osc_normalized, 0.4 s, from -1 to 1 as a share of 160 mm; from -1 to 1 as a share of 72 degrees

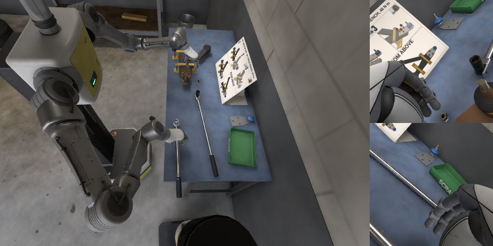R 486 -227 146, 0 0 -100, 99 17 0, 43, tips 14 21 134, 25 81 135, 7 80 136, -11 81 131. L 626 341 141, 0 2 -100, -89 46 1, 24, tips 15 -30 134, 25 -71 136, 7 -70 136, -11 -43 71. Base. Camera 442 -614 1025, 10 49 -87, 99 -8 7

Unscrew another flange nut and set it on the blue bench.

[0.002, 0.002, 0.000, 0.000, 0.000, 0.000, 0.17, 0.000, 0.000, 0.000, 0.000, 0.000, 0.000, 0.000, 0.000, 0.000, 0.000, 0.000, 0.000, -0.265, 0.014, 0.002, -0.001, -0.001, -0.595, 0.53, 0.000, 0.000, 0.000, 0.000, 0.000, 0.000, 0.000, 0.000, 0.000, 0.000, 0.000, 0.000, 0.000, 0.000, 0.000]
